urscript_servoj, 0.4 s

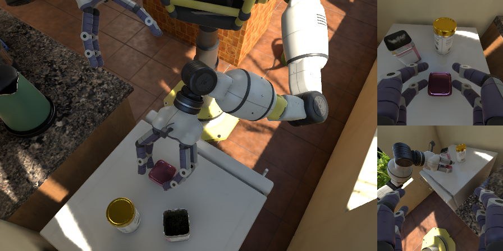R joints 76 57 -37 141 -91 77 -32, 533 -177 257, 50 60 -62, 52 -78 -34, 202, tips 29 -117 235, 29 116 235, -29 116 235, -29 -116 235. L joints 67 18 -53 102 -144 93 -45, 868 45 73, 66 -19 -73, -27 -96 1, 69, tips 29 47 234, 29 -47 234, -29 -51 235, -29 51 235. Torso joints 488. Camera 1144 221 933, -48 -14 -87, -28 96 0
servoj([1.3180, 1.0003, -0.6481, 2.4544, -1.5885, 1.3506, -0.5661]) # right
rq_move(0) # right
set_thumb([0.029, -0.117, 0.235]) # right
set_index([0.029, 0.116, 0.235]) # right
set_middle([-0.029, 0.116, 0.235]) # right
set_ring([-0.029, -0.116, 0.235]) # right
servoj([1.1636, 0.3062, -0.9164, 1.7856, -2.5111, 1.6296, -0.7842]) # left
rq_move(168) # left
set_thumb([0.029, 0.047, 0.234]) # left
set_index([0.029, -0.047, 0.234]) # left
set_middle([-0.029, -0.051, 0.235]) # left
set_ring([-0.029, 0.051, 0.235]) # left
set_torso([0.488])

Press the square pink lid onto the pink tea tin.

servoj([1.3156, 1.0012, -0.6486, 2.4555, -1.5904, 1.3488, -0.5664]) # right
servoj([1.3389, 0.2830, -1.0526, 1.6986, -2.5029, 1.7407, -0.5077]) # left
rq_move(167) # left
set_thumb([0.029, 0.048, 0.234]) # left
set_middle([-0.029, -0.038, 0.233]) # left
set_ring([-0.029, 0.038, 0.233]) # left
set_torso([0.489])
